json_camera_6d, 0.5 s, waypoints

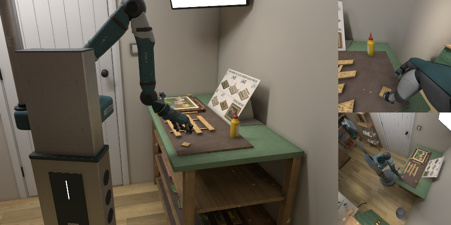R 68 84 1196, 24 70 67, 88 14 -46, 32, tips 15 15 125, 15 79 125, 7 43 74. Base. Camera 562, -1 -95 -32
{"arm": {"position": [0.068, 0.084, 1.196], "rotation": [0.416, -0.698, 0.583, 0.878, 0.141, -0.457], "gripper": 0.032, "thumb": [0.015, 0.015, 0.125], "index": [0.015, 0.079, 0.125], "middle": [0.007, 0.043, 0.074]}, "base": [0.000, 0.000, 0.000]}

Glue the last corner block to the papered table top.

{"arm": {"position": [0.065, 0.109, 1.188], "rotation": [0.437, -0.687, 0.581, 0.866, 0.147, -0.477], "gripper": 0.032, "thumb": [0.015, 0.014, 0.125], "index": [0.015, 0.079, 0.125], "middle": [0.007, 0.043, 0.074]}, "base": [0.000, 0.000, 0.000]}
